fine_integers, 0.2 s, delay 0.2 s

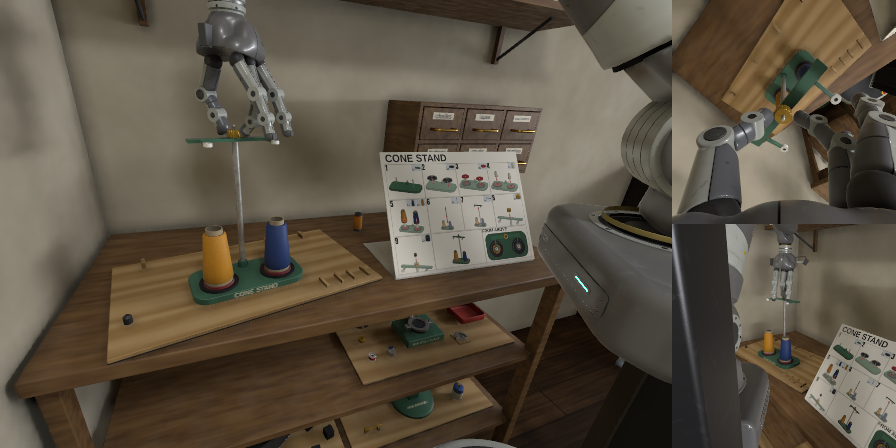R 702 -101 1107, 0 0 -100, -100 8 0, 27, tips 0 -27 176, 30 96 176, 0 24 178, -30 96 176. Base. Camera 347 447 1170, 24 -89 -38, -96 -28 5
70234,-10145,110748,-21236,23108,11,2713,0,-2691,17582,3035,9582,17590,0,2352,17833,-3034,9561,17568,0,0,0

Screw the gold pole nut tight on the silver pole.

70248,-10114,110767,-21300,23054,4,3664,0,-3174,17581,3034,12241,15885,0,2869,17825,-3034,12206,15906,-2,-1,-1
